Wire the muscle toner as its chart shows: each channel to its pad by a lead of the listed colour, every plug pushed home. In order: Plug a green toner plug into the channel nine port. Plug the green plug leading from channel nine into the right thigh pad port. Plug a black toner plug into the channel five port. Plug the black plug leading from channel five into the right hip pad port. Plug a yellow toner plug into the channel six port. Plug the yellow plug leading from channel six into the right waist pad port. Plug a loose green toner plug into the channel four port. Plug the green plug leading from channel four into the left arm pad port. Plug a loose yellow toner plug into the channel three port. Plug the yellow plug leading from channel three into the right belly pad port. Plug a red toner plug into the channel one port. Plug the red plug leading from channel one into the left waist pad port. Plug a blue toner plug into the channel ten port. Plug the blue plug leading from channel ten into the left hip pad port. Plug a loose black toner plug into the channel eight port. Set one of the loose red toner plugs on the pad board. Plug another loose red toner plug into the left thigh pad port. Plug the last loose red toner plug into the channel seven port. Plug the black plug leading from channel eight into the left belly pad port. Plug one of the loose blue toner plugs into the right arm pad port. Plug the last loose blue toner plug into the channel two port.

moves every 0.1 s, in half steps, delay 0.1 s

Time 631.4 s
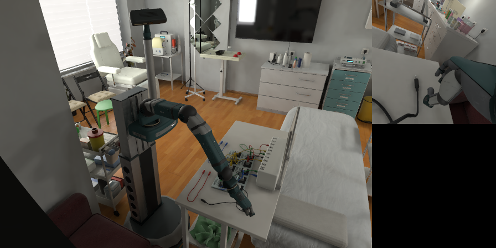C530 R569757464518598511551500414021t517522607i517574608m506544574e497644525

R493534496i500495500
R495534497i501495500
R497534501t501503500i501495500
R501530505i501495500
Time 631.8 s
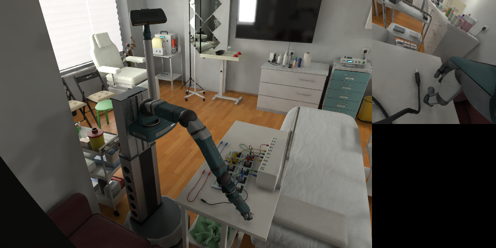C530 R568765464518598511551500414016t517524607i517567608m506544574e498650524

R506524513500496500500t500503500i500495500
R512512523499492502500t500503500i500495500
R519504532498490503500t500503500i500495500
R523502536498488503500t501503500i501495500
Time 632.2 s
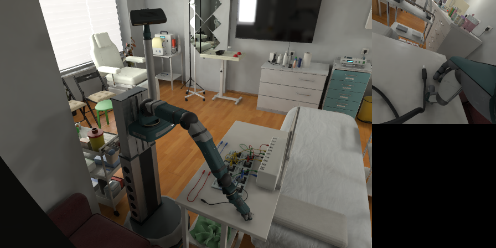C530 R571768468516598511555500416008t517529606i518561608m506544574e499652526

R525502537498488503500t501503500i501495500
R528502535497488501500t500503500i500495500
R530502531497488501500t500504500i501495500
R531500530498488503500t500504500i501495500
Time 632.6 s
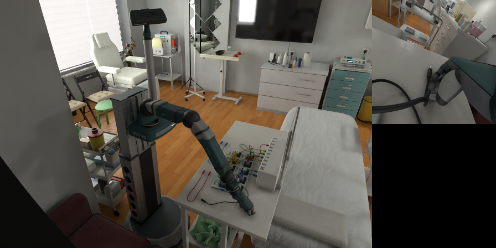C530 R576768475513599510562500421001t518533606i519555608m506544574e502652529

R532500528498490503500t500504500i501495499
R532494525499490502500t500503500i500495499
R526482522499492502500t500503500i500496499
R511462509t500503500
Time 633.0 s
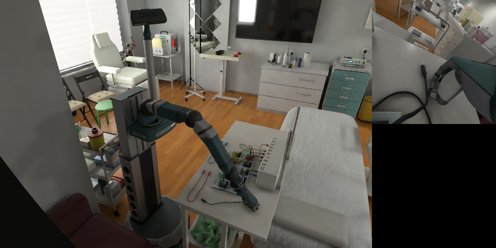C530 R583766481510599510567500426000t518537606i519549607m506544574e505653532

R496444495499498502500t500498500i499510500
R489434487498498503500t500493500i498515500
R487434483495496504500
R488442481495494504500t500495500
